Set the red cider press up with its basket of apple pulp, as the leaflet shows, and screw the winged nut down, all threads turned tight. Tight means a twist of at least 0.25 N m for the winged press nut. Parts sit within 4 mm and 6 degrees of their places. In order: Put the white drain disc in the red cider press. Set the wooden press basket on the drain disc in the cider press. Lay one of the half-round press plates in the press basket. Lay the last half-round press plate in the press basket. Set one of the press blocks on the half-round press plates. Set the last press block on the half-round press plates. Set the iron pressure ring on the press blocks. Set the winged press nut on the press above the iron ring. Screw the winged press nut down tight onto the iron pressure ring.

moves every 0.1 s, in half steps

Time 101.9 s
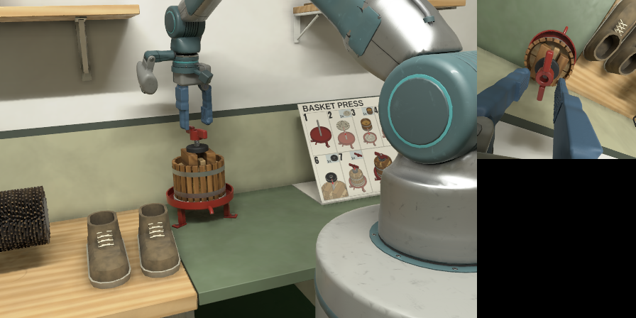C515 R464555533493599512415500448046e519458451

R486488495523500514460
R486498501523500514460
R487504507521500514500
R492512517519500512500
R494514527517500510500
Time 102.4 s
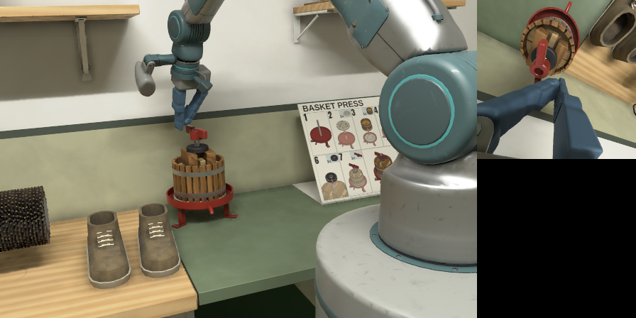C515 R460555534482594530415500448000e521452445

R501516538513500507500
R510514545509500505500
R527510550
R545506548
R568504540
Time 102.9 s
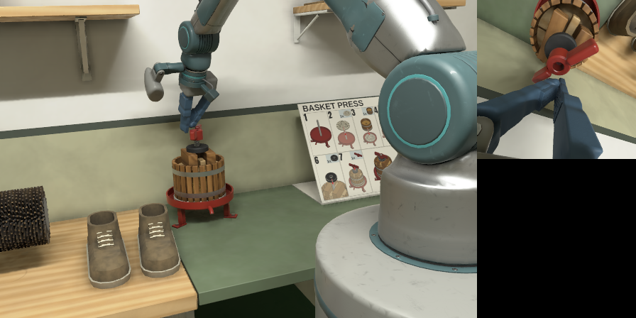C515 R464559546478591536415500448000e523456451

R582502519
R585498484
R574496453
R548496427
R518498416
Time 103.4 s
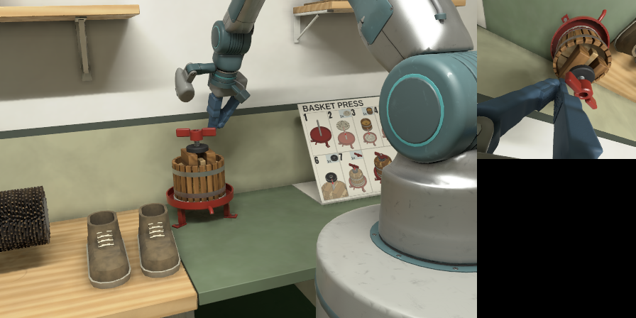C515 R481559541478590536415500448000e532447447

R481500419
R453500430
R430502456
R418500485
R422500521
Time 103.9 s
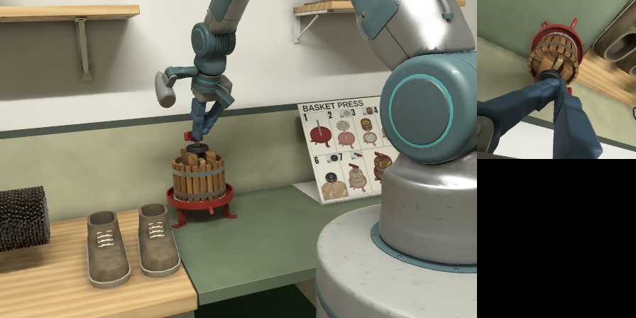C515 R470560527479591536414500448000e526445440

R436498548
R464498566
R488496567
R507496556
R513498537
